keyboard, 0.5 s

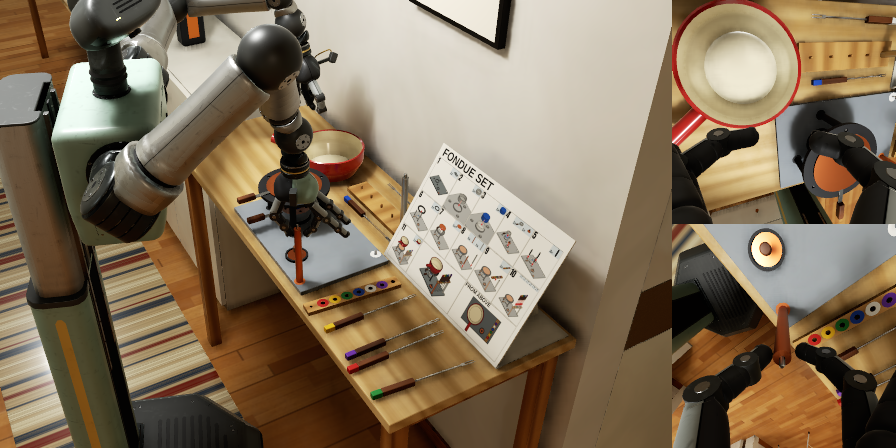R -88 976 1327, 0 100 1, 100 0 -6, 20, tips 0 -20 145, 23 102 129, 0 18 147, -23 103 129. L -55 931 1781, 27 95 -19, 35 -28 -89, 40, tips 0 30 129, 23 -102 129, 0 -28 131, -23 -99 132. Base. Camera 1135, 0 59 81, 100 1 0

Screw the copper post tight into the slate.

R> a1 e12 x20 thumb 0 9 -3 index 0 -2 2 middle 0 -13 -5 ring 0 -1 1 L> x1
